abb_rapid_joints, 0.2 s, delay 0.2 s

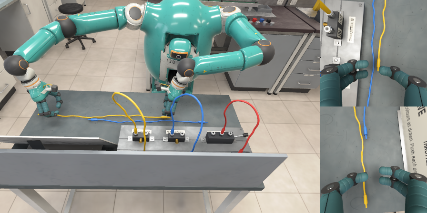R joints 52 83 -42 63 108 -88 -7, 452 -540 78, 2 30 -95, 100 -5 1, 21, tips 0 -20 130, 12 19 131, -12 18 131. L joints 96 33 -80 96 91 -67 85, 425 -75 79, 2 -28 -96, -100 -4 -1, 20, tips 0 19 129, 12 -18 131, -12 -18 131. Torso joints 477. Base. Camera 1023 -128 704, -70 3 -71, 0 100 5
T_ROB_R: MoveAbsJ [51.7,83.2,-42.5,62.5,107.8,-88.4,-6.9], vmax, fine, tool0;
T_ROB_R: g_MoveTo 20.9;
T_ROB_R: Set_thumb [0.0,-19.7,129.7];
T_ROB_R: Set_index [11.5,18.6,130.8];
T_ROB_R: Set_middle [-11.5,18.1,130.5];
T_ROB_L: MoveAbsJ [95.9,32.6,-79.7,95.9,90.9,-66.6,84.7], vmax, fine, tool0;
T_ROB_L: g_MoveTo 20.3;
T_ROB_L: Set_thumb [0.0,19.2,129.1];
T_ROB_L: Set_index [11.5,-18.0,130.7];
T_ROB_L: Set_middle [-11.5,-18.3,130.5];
Set_torso [477.4];
Set_base [0.0,0.0,0.0];

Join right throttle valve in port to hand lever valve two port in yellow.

T_ROB_R: MoveAbsJ [48.6,84.9,-45.6,62.0,96.8,-82.7,-12.4], vmax, fine, tool0;
T_ROB_R: g_MoveTo 21.2;
T_ROB_R: Set_thumb [0.0,-20.5,130.2];
T_ROB_R: Set_index [11.5,18.5,130.9];
T_ROB_R: Set_middle [-11.5,18.6,130.5];
T_ROB_L: MoveAbsJ [99.7,22.3,-86.1,87.0,92.3,-75.1,86.3], vmax, fine, tool0;
T_ROB_L: g_MoveTo 20.2;
T_ROB_L: Set_thumb [0.0,20.0,129.7];
T_ROB_L: Set_index [11.5,-18.5,130.8];
T_ROB_L: Set_middle [-11.5,-19.2,131.1];
Set_base [-0.2,0.2,0.0];
